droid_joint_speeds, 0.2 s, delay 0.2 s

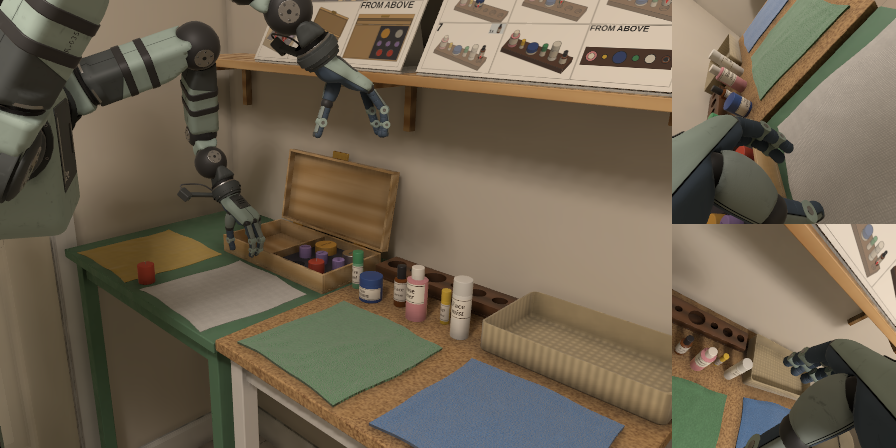R joints 152 13 42 95 46 -21 -10, 555 -109 1177, 0 0 -100, 100 0 0, 81, tips 13 -10 103, 18 89 104, 3 90 105, -11 90 102. L joints 115 2 -35 116 -65 11 -70, 424 238 866, 1 0 -100, -63 78 -1, 50, tips 13 -8 105, 20 -70 105, 5 -71 106, -8 -34 55. Torso joints 755. Base. Camera 280 -1015 1339, 26 91 -32, 96 -27 1

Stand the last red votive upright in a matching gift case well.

[0.00, 0.00, 0.00, 0.00, 0.00, 0.00, 0.00, 0.00, 0.000, 0.000, 0.000, 0.000, 0.000, 0.000, 0.000, 0.000, 0.000, 0.000, 0.000, 0.000, 0.00, 0.54, -0.21, 0.47, -0.03, -0.39, -1.25, 0.38, 0.000, 0.000, 0.000, 0.000, 0.000, 0.000, 0.000, 0.000, 0.000, 0.000, 0.000, 0.000, 0.001, 0.000, 0.000, 0.00]
